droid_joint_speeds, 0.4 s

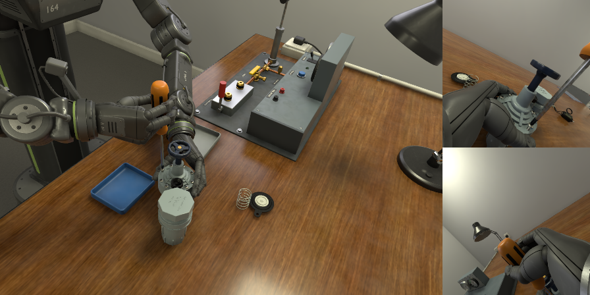R joints 77 72 -94 102 35 18 130, 569 -211 248, 14 99 -9, 99 -14 6, 11, tips 14 26 104, 21 51 105, 5 49 104, -8 34 48, -18 35 43. L joints 50 -3 -70 58 -1 -12 126, 601 -223 70, 8 -95 -31, -100 -8 0, 71, tips 12 1 104, 18 -87 105, 3 -78 107, -11 -77 103, -23 -77 90. Torso joints 637. Camera 840 -581 566, -29 69 -67, 87 49 12

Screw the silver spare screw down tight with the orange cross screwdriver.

[-1.65, -0.36, 2.02, 0.24, 0.58, -0.80, -1.04, 1.00, 0.000, 0.000, 0.000, 0.000, 0.000, 0.000, 0.000, 0.000, 0.000, -0.002, 0.002, -0.002, 0.000, 0.000, 0.000, 0.00, 0.00, 0.00, -0.01, 0.00, 0.01, 0.00, 0.31, 0.003, 0.000, 0.000, 0.000, 0.000, 0.000, 0.000, 0.000, 0.000, 0.000, 0.000, 0.000, 0.000, 0.000, 0.000, 0.001]
